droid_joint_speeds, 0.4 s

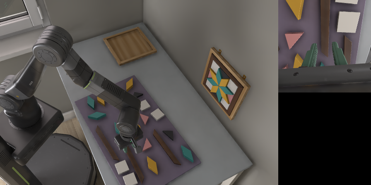R joints 73 47 81 0 52 45, 152 -528 80, 0 0 -100, -88 48 0, 32. Torso joints 433. Base. Camera -277 -827 1169, 52 30 -80, 50 -87 0

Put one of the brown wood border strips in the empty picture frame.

[0.01, 0.11, 0.00, 0.02, -0.10, 0.16, 0.71, 0.000, 0.000, 0.000, 0.000]
